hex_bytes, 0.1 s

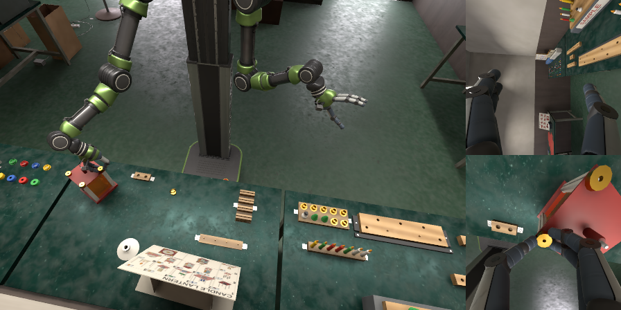R -612 991 618, -1 100 1, -99 -1 -17, 16, tips 0 -17 145, 12 16 146, -12 16 146. L 486 664 680, 78 14 -61, -11 99 9, 126, tips 0 75 145, 12 -74 147, -12 -74 147. Base. Camera 1176, 2 81 58, 100 -3 0

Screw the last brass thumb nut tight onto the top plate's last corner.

8047FD7FB80D800A3DFDB800800800800800800800800800800800800800800800000800800800800800800800800800800800800
